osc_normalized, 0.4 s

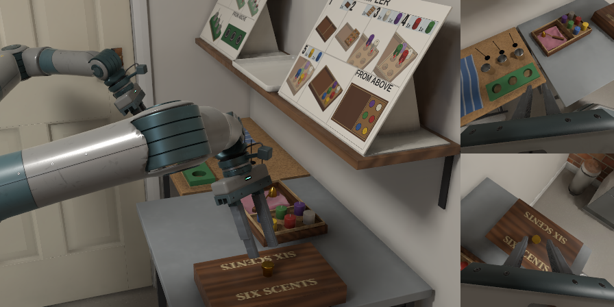R 680 -186 109, 20 -38 -91, -88 -48 0, 50. L 566 381 161, 50 -18 -85, -34 -94 1, 26. Base. Camera 324 -1124 751, 27 88 -39, 95 -30 -1

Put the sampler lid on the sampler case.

[0.033, -0.049, -0.147, 0.000, 0.000, 0.000, 0.22, 0.000, 0.000, 0.000, 0.000, 0.000, 0.000, 0.60, 0.000, 0.000, 0.000]
